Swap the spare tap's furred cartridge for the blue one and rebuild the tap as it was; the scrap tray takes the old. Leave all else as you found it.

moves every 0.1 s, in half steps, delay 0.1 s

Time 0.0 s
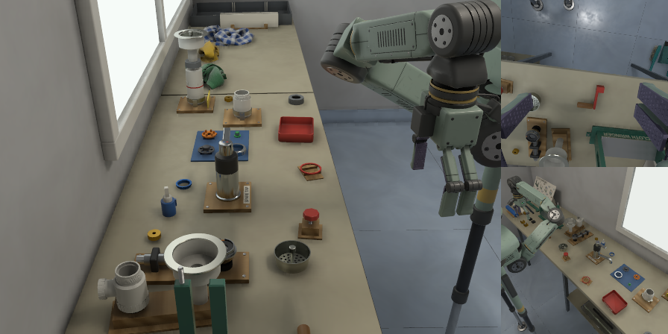C530 R570607415500600500512500401120e550579496

hold
B501502500
B504507500
B507514500
B511522500
B514528500
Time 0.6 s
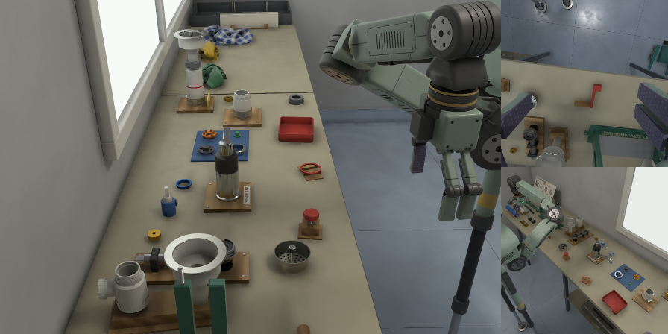C530 R568607409500600500512500401120e548579490

B516532499
B517535499
B519537500
B520539500
B519539500
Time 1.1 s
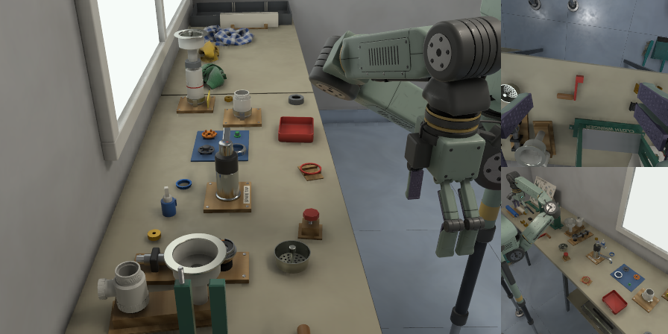C530 R560607388500600500511500401120e540579470

B518537500
B517533499
B515530499
B512524500
B509518500
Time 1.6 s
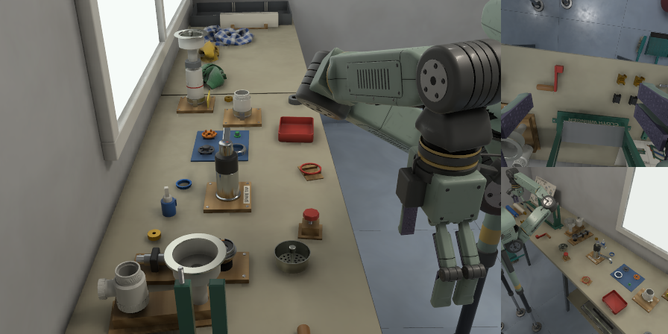C530 R553607370500600500511500401120e534579451

B506511500
hold
hold
hold
hold
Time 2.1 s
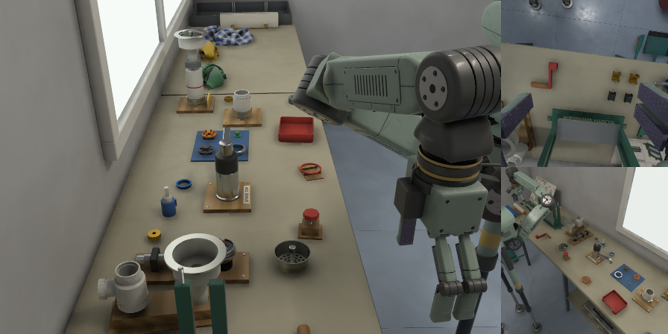C530 R552607367500600500511500401120e532579449

hold
hold
hold
R491504520500502500460
R481506544500508500460
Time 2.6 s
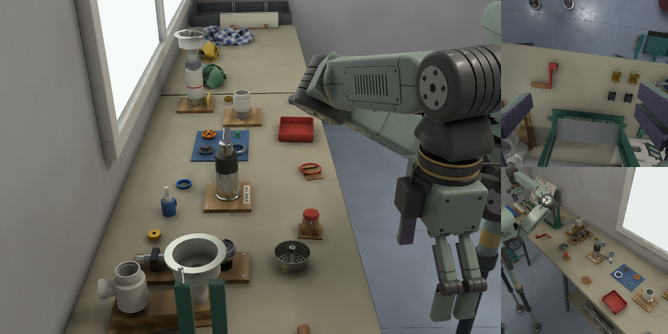C530 R551607368500600500511500401120e532580450

R471508569503520501460
R464512588506536501460
R459514595509556503460
R458514597510574505460
R458514597513588508468
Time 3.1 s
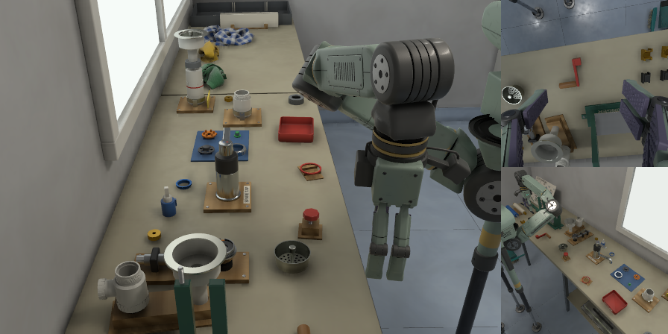C530 R541611392499600505468505405083e537580473

R462512592512594511500e561460575
R462512589511596514500e552474566
R463512590513596516500e541490557
R462512589512592518500e547486551
R463512586511590521500e540496548
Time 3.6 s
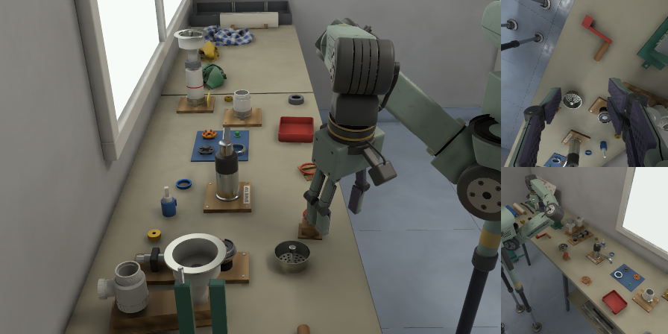C530 R530614417496598519405502467060e551574492

R463510586509592525500e540496543
R460512590508594528500e546490542
R462512589510592530500e539498539
R464512588508592531500e541496533
R463512586507588533500e549484528
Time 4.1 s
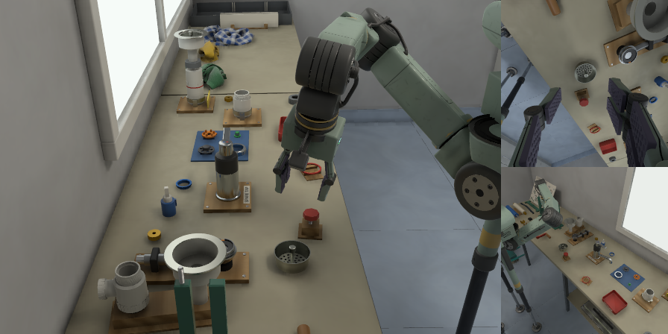C530 R520618441494595531417477551060e562573503

R463512586507586536500e540492524
R462512589506588539500e524514530
R460512590507588541500e512530533
R461512587507586543500e513526527
R461512587506586546500e516520525
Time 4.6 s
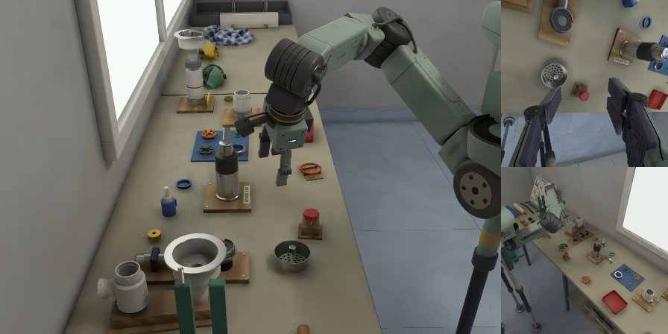C530 R510621466491590544494456589060e569577511

R461512587504582547500e516520525
R463512586504580550500e515520524
R461514587503582553500e517514520
R459512588504580554500e517508515
R458512594504574554500
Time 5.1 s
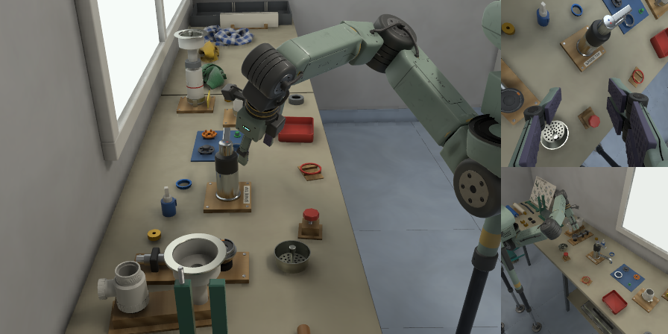C530 R499624490489583555575471559060e574581516

R458514596502566551500
R459514595502550539500
R459512591501534528500
R467510571501518516500
R477508548501506509500
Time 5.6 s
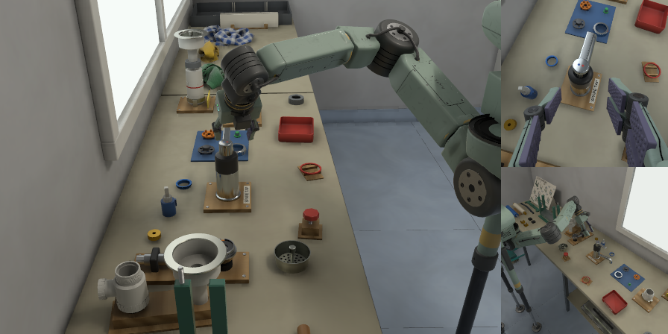C530 R489628515488579561598498521060e576585520

R486504523
R494500506
R497500499500500500500
R499500498
R500504500500500500492
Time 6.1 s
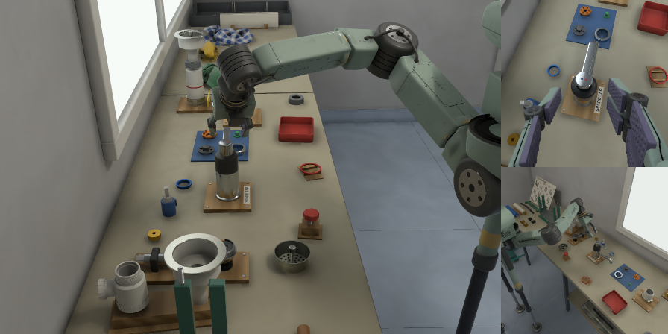C530 R488628518487578561598500521060e576586521

R498518511
R493536526
R491550537
R491556541
R492546536
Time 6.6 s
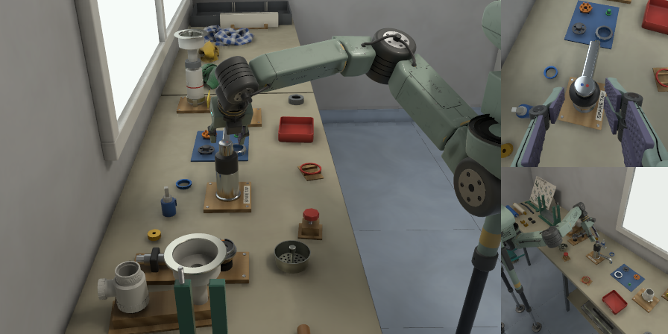C530 R486638525487578561598500521052e577591523

R494534528
R497518514
R499508506
hold
hold
